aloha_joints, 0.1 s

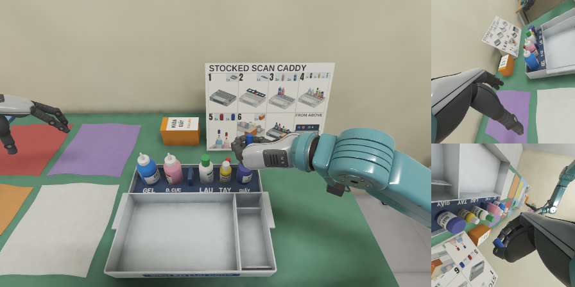R joints 40 45 -46 139 41 -57 -54, 437 -77 234, 87 14 -48, -23 96 -14, 13, tips 15 31 124, 21 61 124, 4 55 125. L joints 73 82 -64 94 111 -65 -44, 458 421 228, 0 0 -100, -65 76 0, 95, tips 15 8 124, 21 -102 125, 4 -102 125. Torso joints 343. Base. Head 0 49. Camera 134 0 576, 66 0 -75, 0 -100 0
[1.266, 1.431, -1.113, 1.638, 1.945, -1.135, -0.760, 0.99, 0.015, 0.008, 0.124, 0.021, -0.102, 0.125, 0.004, -0.102, 0.125, 0.706, 0.786, -0.798, 2.434, 0.709, -1.003, -0.950, 0.13, 0.015, 0.031, 0.124, 0.021, 0.061, 0.124, 0.004, 0.055, 0.125, 0.343, 0.000, 0.000, 0.000, -0.001, 0.851]

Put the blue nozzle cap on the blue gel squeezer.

[1.265, 1.432, -1.113, 1.638, 1.947, -1.134, -0.762, 0.99, 0.015, 0.008, 0.125, 0.021, -0.102, 0.125, 0.004, -0.102, 0.125, 0.694, 0.638, -0.897, 2.408, 0.488, -1.004, -0.993, 0.00, 0.014, 0.041, 0.121, 0.021, 0.059, 0.123, 0.005, 0.048, 0.122, 0.343, 0.000, 0.000, 0.000, -0.003, 0.851]
